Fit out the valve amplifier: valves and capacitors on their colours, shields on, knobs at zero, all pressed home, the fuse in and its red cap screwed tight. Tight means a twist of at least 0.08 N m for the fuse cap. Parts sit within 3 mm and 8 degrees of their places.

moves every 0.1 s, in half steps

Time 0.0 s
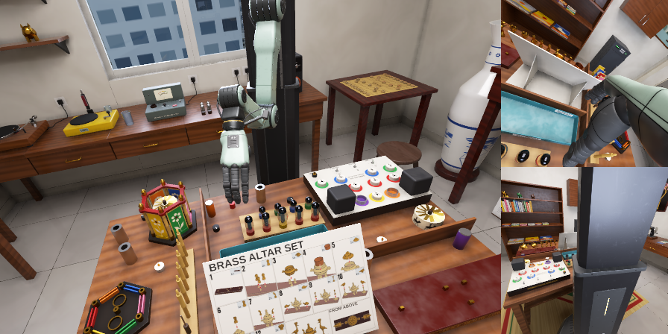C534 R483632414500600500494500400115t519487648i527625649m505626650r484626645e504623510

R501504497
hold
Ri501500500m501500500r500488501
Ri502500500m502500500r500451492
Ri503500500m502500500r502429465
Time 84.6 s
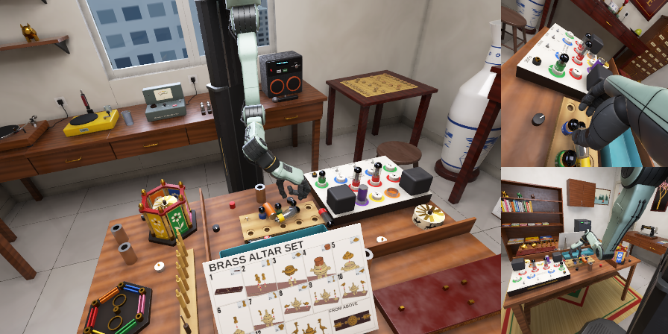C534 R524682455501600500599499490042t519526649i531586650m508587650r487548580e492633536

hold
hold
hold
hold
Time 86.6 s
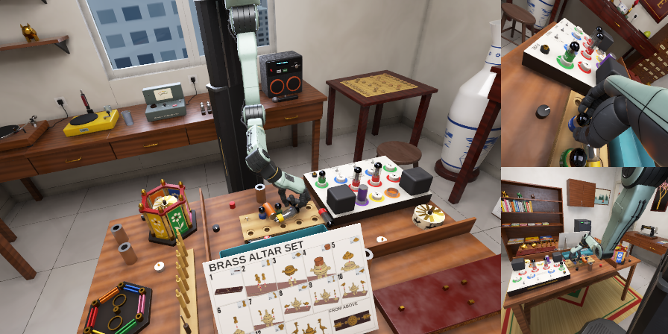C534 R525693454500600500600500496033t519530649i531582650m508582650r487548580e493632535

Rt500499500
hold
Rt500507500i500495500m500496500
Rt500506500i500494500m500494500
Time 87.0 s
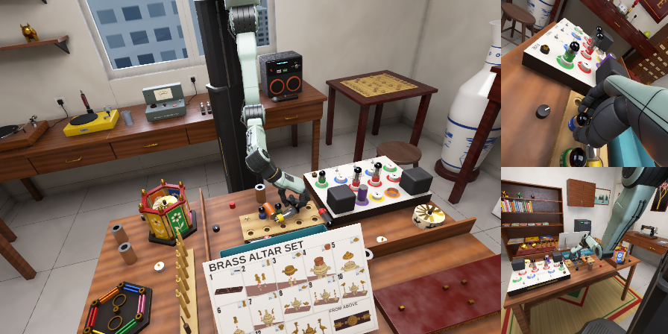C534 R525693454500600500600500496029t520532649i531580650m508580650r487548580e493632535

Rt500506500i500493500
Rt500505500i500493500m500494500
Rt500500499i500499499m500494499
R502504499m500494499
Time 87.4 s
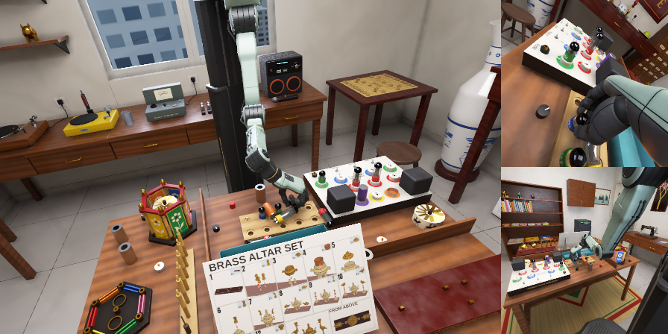C534 R525693454500600500600500496022t519534649i531576650m508574650r487548580e493632535

Rt501509498i499493498m500497498r500500499
R501504497t502524494i498487497m500493497r500500497
Rt503531490i498484496m500490495r500500496
Rm500489495
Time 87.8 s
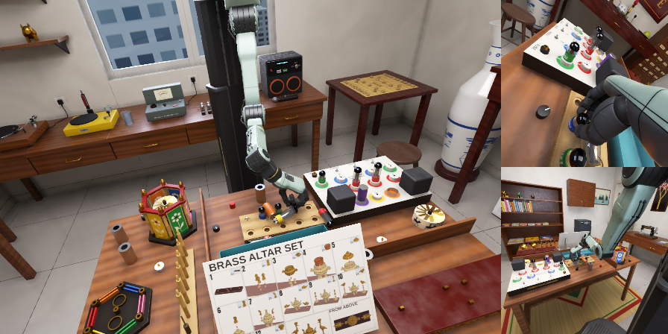C534 R525693455500600500600500496018t519537649i531575651m508573650r487548577e493632535

R501496497i498484494m499488494r500500496
R501482497
R499458498t504527491r500500497
R499430498i496484495r500501497
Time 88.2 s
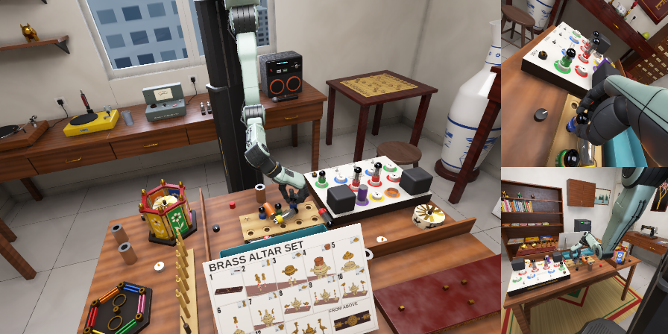C534 R525686455500600500600500496017t518537648i532574650m507572649r487548573e493632535

R504414498t505529490i496483494r500501497
R506410499t505532487i496481493m500487494r500501497
R522424507503494501500t506535486i496478492m500485494r500501497
R548448518502488499500t506537485m500484493
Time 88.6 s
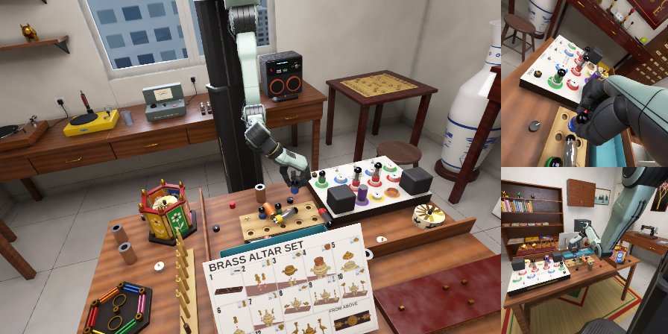C534 R528667456500600499600500499017t519538648i532574650m508572649r487550569e494631533

R570472526502484499500i495477491r500501498
R586492534503480501500r500502499
R595502538500478500500
R596506540500478500500t506534487i496479492m499486494r500501499
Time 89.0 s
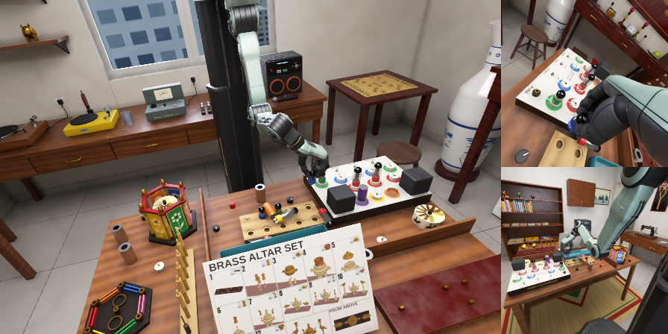C534 R547664465499600499599501515017t518537649i531574651m508572650r487552568e500631534

R593504539502478499500t507537484i496477491m499484492
R595504538501478497500
R593504539501478497500
R592502537501478497500
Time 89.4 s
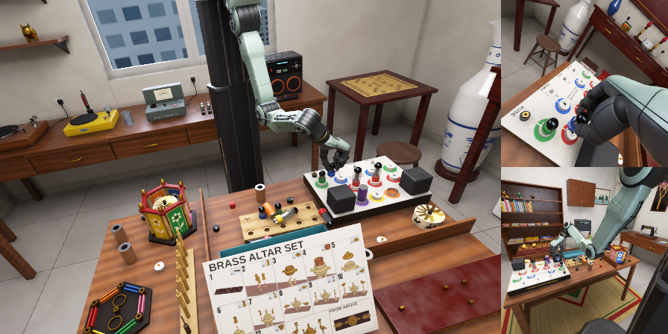C534 R569665474499600500595501532017t519538648i533574651m508572650r487552567e508631534

R589502536501480497500
R588504537501480497500
R585510536501478497500
R582514536501478497500
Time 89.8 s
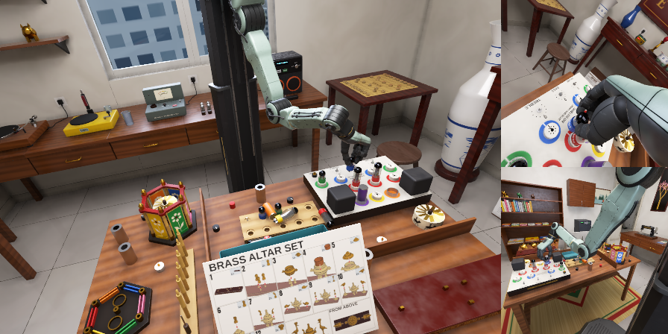C534 R591666483499600500588501547017t519538648i533574651m508572650r487552567e517628533

R583520537501480497500
R585524536501480497500
R588526537499480498500
R587528536499480498500
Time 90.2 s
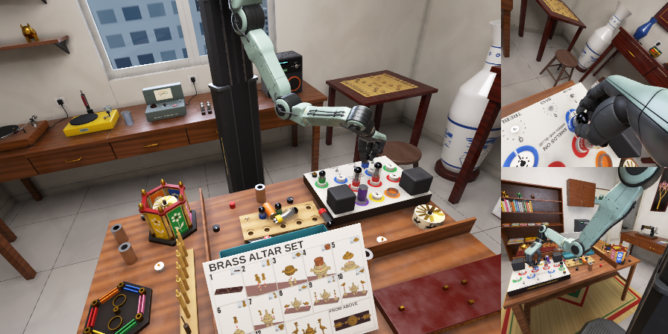C534 R610671492500600500580501560017t519538648i533574651m508572650r487552567e529623532

R569526527499484498500
R540518515501490497500t507536485i494476490m499485493
R517510507501496497500
hold
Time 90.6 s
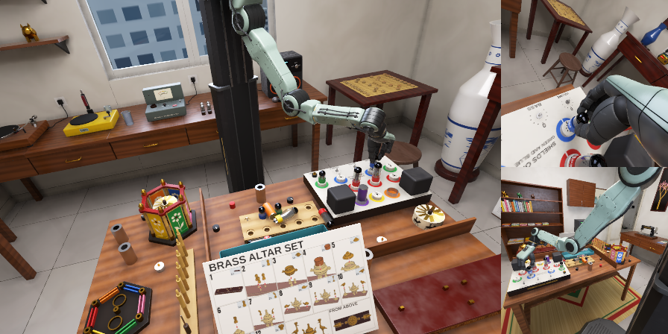C534 R618675496500600500575500566017t520538648i530575651m508572650r487552567e536619531

Rt506530489i497478492m499488495
R499504498t505526491i498480493m499491496
hold
R497504499502506499500m500491496
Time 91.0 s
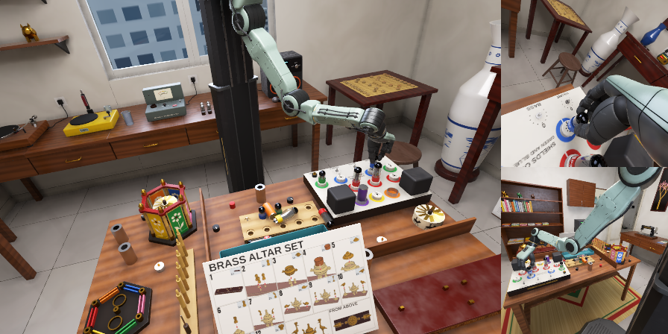C534 R619675496500600500576500565017t520537649i532575651m507572649r487552567e536619531

R495504498501518497500
R495508498501518497500
R496512497
R498516496500502500500
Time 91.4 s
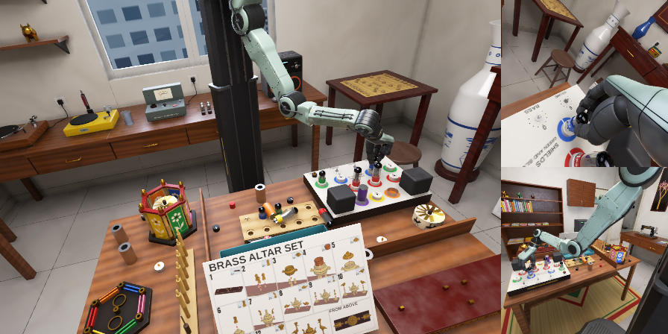C534 R618677496502600501582498558017t520537649i532575651m508572649r487552567e533622533

R500520496
R500518496
Rt505530489i495478492m500490496
Rt505533487i495476491m500488495
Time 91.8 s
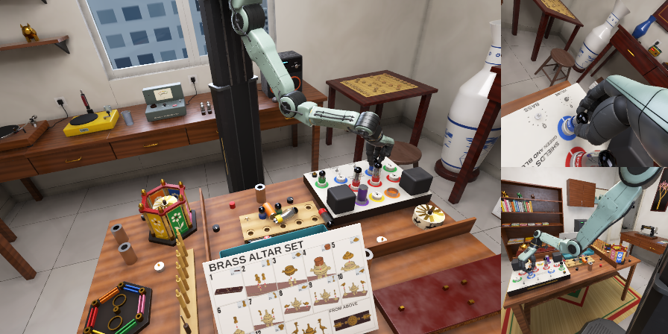C534 R618678495502600501582498557017t520537649i532575651m508572650r487552567e533621533

Rt506537485i495475490m499486494
hold
R497516499m499487494
R496528502i495474489
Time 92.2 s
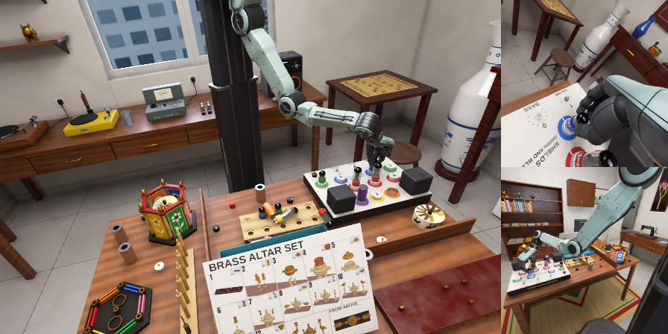C534 R618679495502600500582498557017t520537649i532575650m507571650r487552567e533621533

R496536502
R496540502t504537484i496479492m500485492
R498536501
R498538501
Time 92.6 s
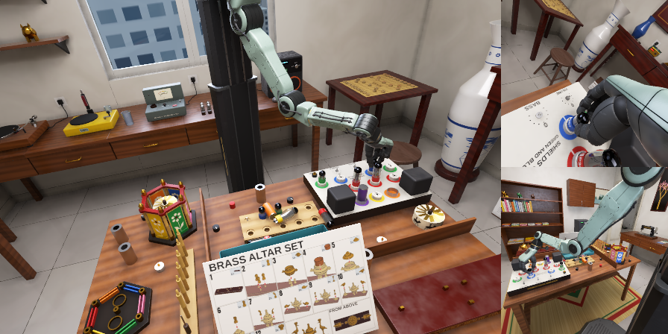C534 R618680495503600500582498557016t519538648i532574650m507571649r487552567e534621533

R498532501
R501520502
R501514502
R501514502
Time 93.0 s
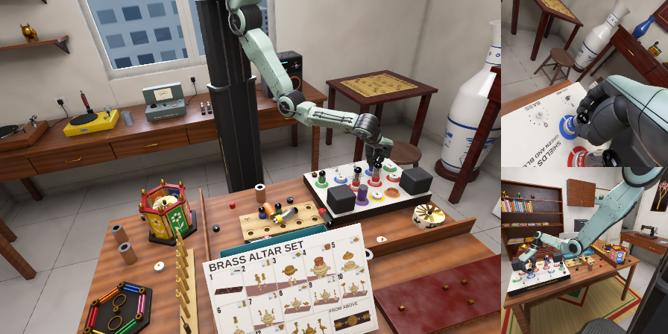C534 R618680495502600500582498557017t519538648i532575650m507571649r487552567e534621533

hold
hold
hold
R498510501t502520494i498489497m500492497
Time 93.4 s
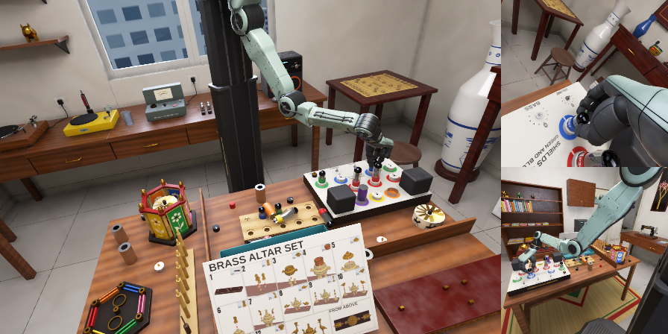C534 R618680495502600500582499557017t519537648i532574650m508571649r487552567e534621533

R498508501t500501500i500500501m500499500
Rt500499500i500501500m500501500
R497506499
R496504500t500501499i500501499m500502500
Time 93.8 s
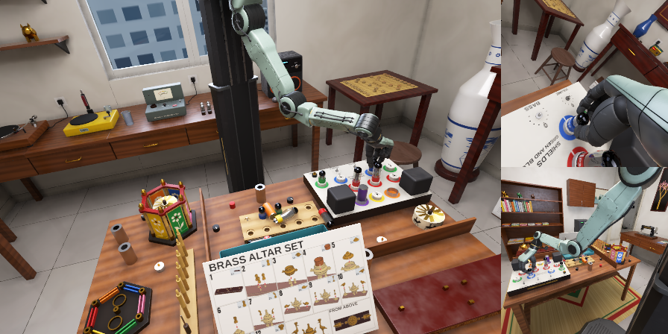C534 R618680495502600500582499557021t519534649i532576650m507572649r487552567e533622533

R497500499t500500499i500501500m500502500
R496486500500502500500t500497500i500505500m500506500r500500501
R494470497t501493500i499508500m500511500r500498506
R484452491499508503500t501490500i499510499m500514500r500496508
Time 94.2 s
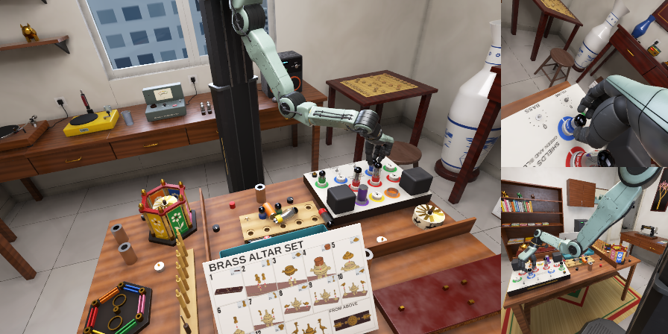C534 R617676495501600500583499556033t519530648i532582650m507581649r487550570e532622534

R472440485498516505500t500490501i499510500m501513501r500497508
R457450478495522507500t500493500i500508500r500499506
R447470472492528511500r500500505
R440484468492532511500i500502500m500501500
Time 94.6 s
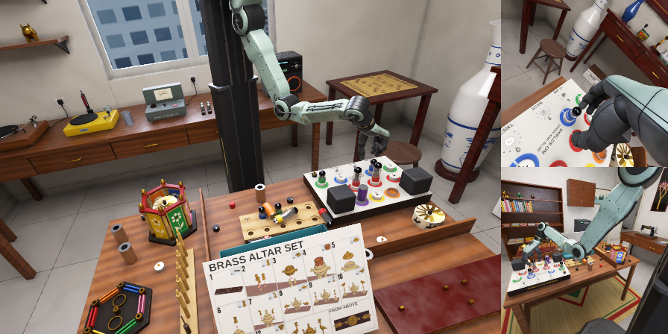C534 R607665490495600495592507539051t519522648i531591650m508591650r487548579e527626536

R439490467492532511500
R439492467490532512500
R439490467488532511500
R437492467487532509500
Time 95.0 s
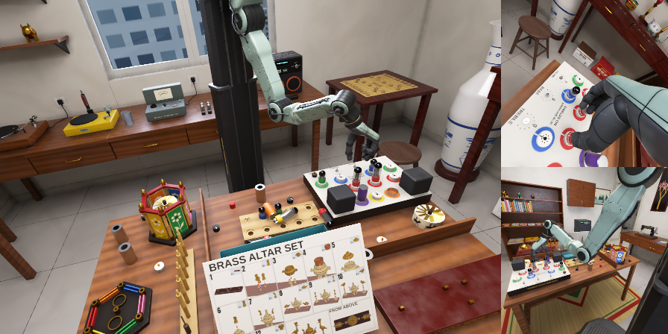C534 R593663482486598490598516514051t519521648i531591650m508591650r487548580e521630540

R437494467487532509500
R440498468487532509500
R439502467487532509500
R439506467486532507500
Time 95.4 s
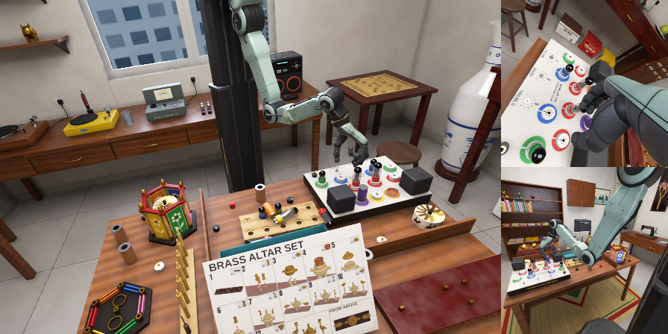C534 R579662475477596485597521487051t519521648i531591650m508591650r487548580e515633544

R440510468484530508500
R437512467481530508500
R437514467481530508500
R438516469483530507500
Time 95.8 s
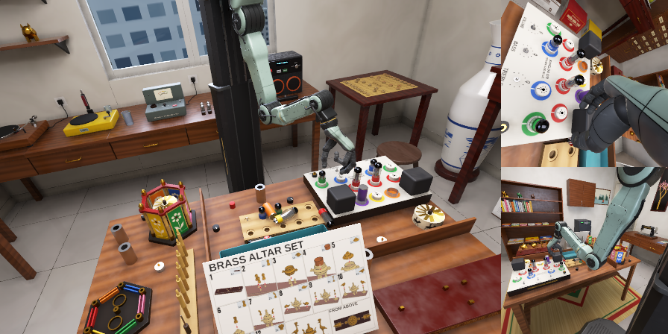C534 R565664468468592479590523462051t519521648i531591650m508591650r487548580e509636550

R440514468482530505500
R439514467480530504500
R439516467478530505500
R439522467478528505500
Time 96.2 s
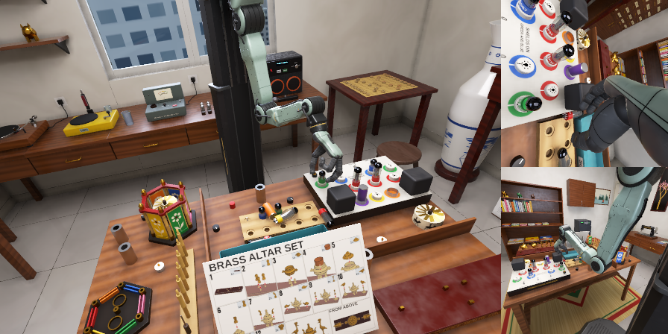C534 R552666461460588474577517439051t519521648i531591650m508591650r487548580e504638556

R439528467478528505500
R437538467478528505500
R439546467477526503500
R439552467476526501500
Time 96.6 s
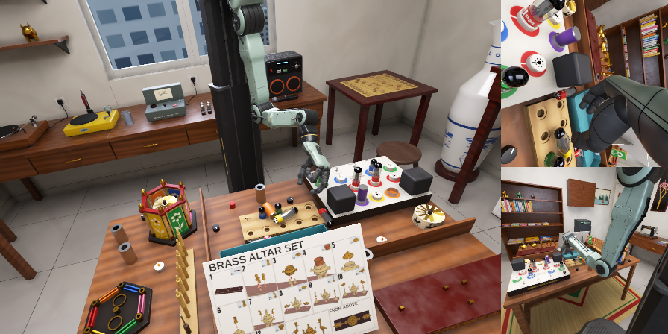C534 R537674453452582470561507421051t519521648i531591650m508591650r487548580e500640562

R440554468474526502500
R441552470474524502500
R447548472477522503500
R461536478483516502500
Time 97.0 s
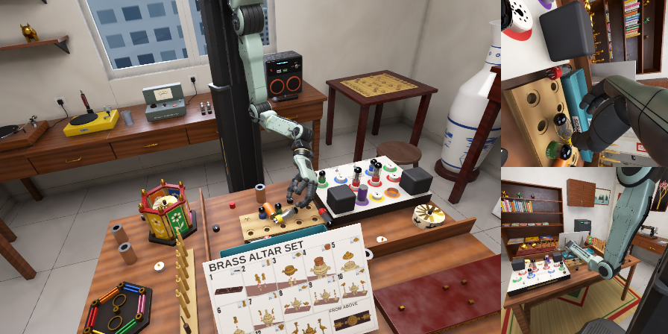C534 R525683447444576465546493411051t519521648i531591650m508591650r487548580e497640566

R475524484489510501500
R487514493
R496508497
hold
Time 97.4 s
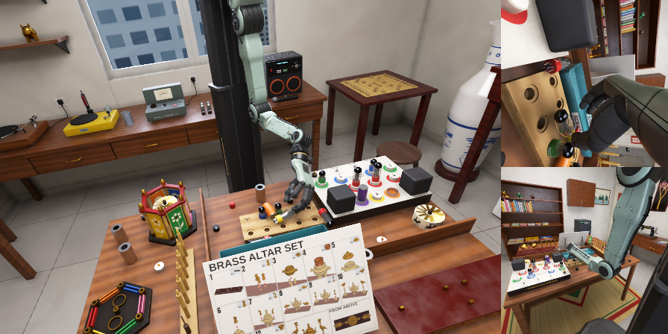C534 R523685446443574465543490410051t519521648i531591650m508591650r487548580e497640567

R501504497500500500500
hold
R499502498
R497504499i500499500
R495516498497504504500
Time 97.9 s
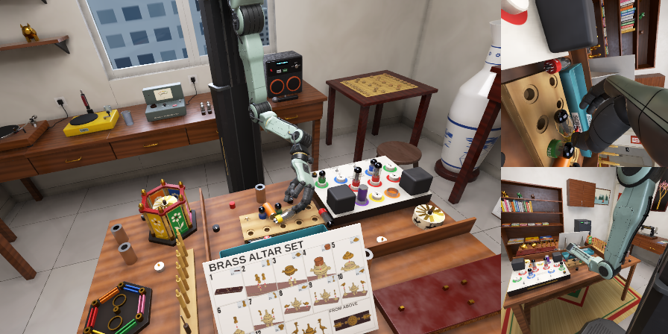C534 R523685446443574464543490410051t519521648i531591650m508591650r487548580e497640567

R490530498495506507500
R492544498497504506500
R496552497
R501542497
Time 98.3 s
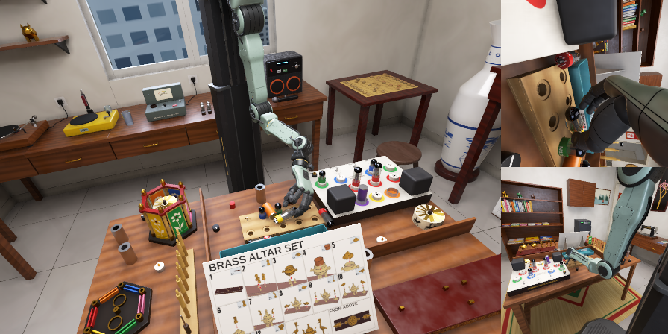C534 R521694446439571465540489409051t519521648i531590650m508591650r487548580e498640565

R499528498
hold
R497506499
hold
hold
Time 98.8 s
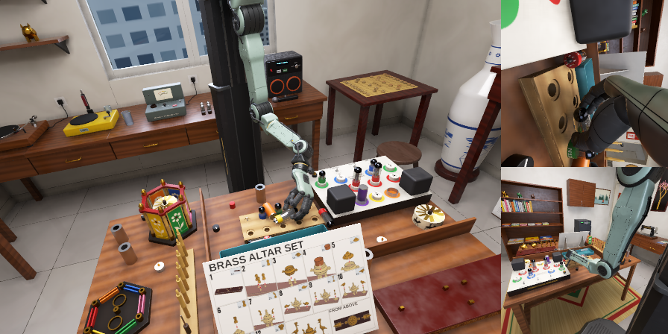C534 R521697446439571464541489409051t519521648i531590650m508591650r487548580e498640565

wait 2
R497502499
hold
R497502499
hold
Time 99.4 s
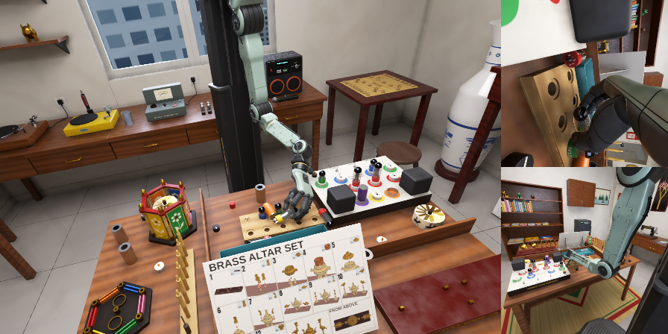C534 R521697446439571464541489409051t519521648i531590650m508591650r487548580e498640565

hold
Rt500501500i500498500m500498500
Rt500504500i500495500m500495500
Ri500494500
Rt500504500i500494500m500495500
Rt500504500i500494500m500495500
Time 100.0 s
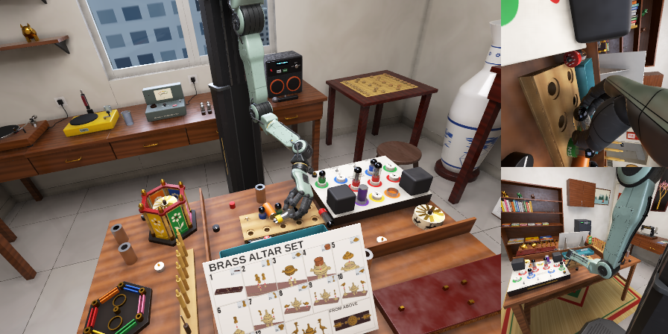C534 R521697446439571464541489409042t520525648i531585650m508586650r487548580e498640565

Ri500494500m500495500
Rt500503500i500494500m500495500
Rt500499500i500494500m500499500
Rt500501500i500499500m500499500
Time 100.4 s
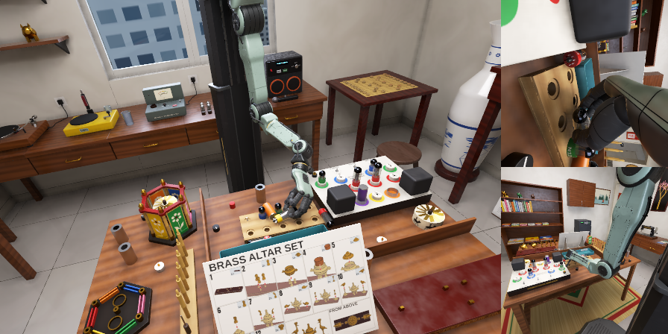C534 R521697446439571464541489409035t520526649i531578650m508582650r487548580e498640565

Rt500508499i499497499m500497499r500500499
Rt501515497i499495498m500494498r500500496
Rt501512498i499495498m500495498
R499500498t501513497i499494498m500494498r500500496
